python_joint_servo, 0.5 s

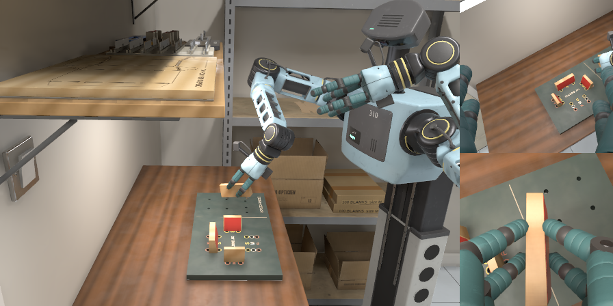R joints 110 21 -118 114 -108 85 40, 471 -110 122, 44 -34 -83, -59 -81 2, 10, tips 19 -14 130, 19 13 130, -19 18 130, -19 -14 131. L joints 45 72 16 139 -81 84 -78, 377 213 458, 75 -47 -45, -62 -74 -26, 112, tips 19 66 131, 19 -66 131, -19 -66 131, -19 66 131. Torso joints 771. Base. Camera 782 921 635, -25 -90 -35, -96 26 2
right.servo_j([1.912, 0.359, -2.064, 1.984, -1.892, 1.486, 0.695])
right.gripper.move(0.010)
right.move_thumb(0.019, -0.014, 0.130)
right.move_index(0.019, 0.013, 0.130)
right.move_middle(-0.019, 0.018, 0.130)
right.move_ring(-0.019, -0.014, 0.131)
left.servo_j([0.788, 1.252, 0.272, 2.432, -1.410, 1.467, -1.367])
left.gripper.move(0.112)
left.move_thumb(0.019, 0.066, 0.131)
left.move_index(0.019, -0.066, 0.131)
left.move_middle(-0.019, -0.066, 0.131)
left.move_ring(-0.019, 0.066, 0.131)
torso.move(0.771)
base.move(0.000, 0.000, 0.000)

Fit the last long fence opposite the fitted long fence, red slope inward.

right.servo_j([1.946, 0.447, -2.082, 2.119, -2.048, 1.224, 0.277])
right.gripper.move(0.000)
right.move_thumb(0.019, 0.000, 0.124)
right.move_index(0.019, -0.011, 0.117)
right.move_middle(-0.019, -0.006, 0.119)
right.move_ring(-0.019, 0.010, 0.118)
left.servo_j([0.784, 1.250, 0.275, 2.434, -1.412, 1.469, -1.367])
